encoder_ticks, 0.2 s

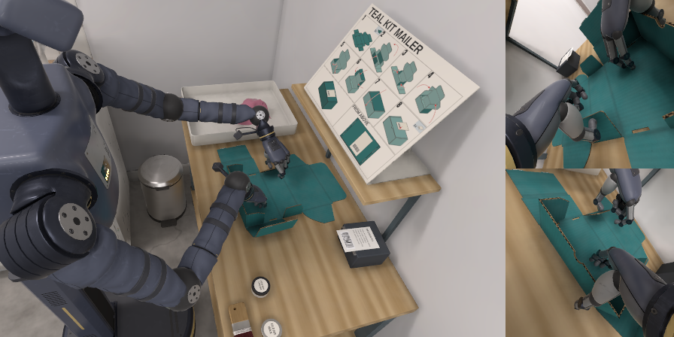R joints 30 4 -52 87 17 -75 25, 483 63 24, -16 -3 -99, 86 49 -15, 88, tips 14 -5 124, 21 100 125, 4 96 124, -12 100 122, -28 99 105. L joints 42 26 -36 57 84 -63 -78, 629 178 44, 17 -13 -98, -24 95 -17, 28, tips 16 -17 107, 16 -77 108, 6 -43 74, -10 -40 66, -21 -39 60. Torso joints 783. Base. Camera 258 -550 920, 24 64 -73, 96 -27 9
2386,2097,1456,3040,2246,1190,2328,88,14,-5,124,21,100,125,4,96,124,-12,100,122,-28,99,105,2527,2344,1642,2699,3007,1333,1158,28,16,-17,107,16,-77,108,6,-43,74,-10,-40,66,-21,-39,60,783,0,0,2048

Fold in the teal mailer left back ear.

2393,2084,1457,2981,2278,1189,2307,96,15,-4,125,22,100,125,7,115,125,-12,100,122,-28,100,105,2597,2351,1615,2647,2992,1248,1176,29,16,-16,106,16,-77,108,6,-44,74,-10,-40,66,-21,-39,59,782,0,0,2048
